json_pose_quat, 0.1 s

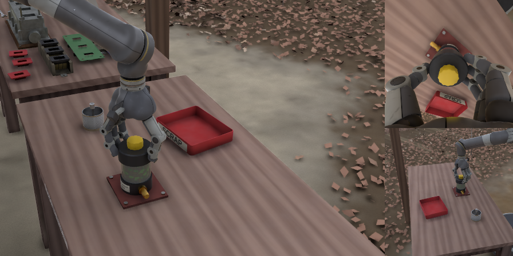R 627 -52 130, -1 0 -100, -55 83 0, 82, tips 0 -54 176, 30 41 178, 0 51 178, -30 43 178. Base. Camera 236 -1062 821, 42 76 -50, 88 -47 3
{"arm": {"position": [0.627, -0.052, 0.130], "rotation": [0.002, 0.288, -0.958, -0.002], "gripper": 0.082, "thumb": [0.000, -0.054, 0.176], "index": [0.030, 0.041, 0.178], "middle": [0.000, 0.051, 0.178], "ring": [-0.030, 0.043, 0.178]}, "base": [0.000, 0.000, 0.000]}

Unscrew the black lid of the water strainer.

{"arm": {"position": [0.627, -0.053, 0.131], "rotation": [-0.001, 0.425, -0.905, 0.001], "gripper": 0.068, "thumb": [0.000, -0.022, 0.170], "index": [0.030, 0.027, 0.176], "middle": [0.000, 0.027, 0.175], "ring": [-0.030, 0.026, 0.175]}}
